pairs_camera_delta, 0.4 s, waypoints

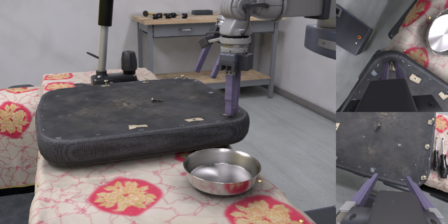R 117 -126 1180, -41 91 8, -47 -28 84, 80. L 154 -9 920, 1 95 32, -56 27 -78, 17. Camera 378, -1 -95 -32

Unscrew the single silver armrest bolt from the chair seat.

R: position x=+0 y=-1 z=+0 rotation rx=+0.1 ry=+0.6 rz=-0.4 | L: position x=+0 y=+0 z=+0 rotation rx=+0.5 ry=+50.0 rz=+17.0
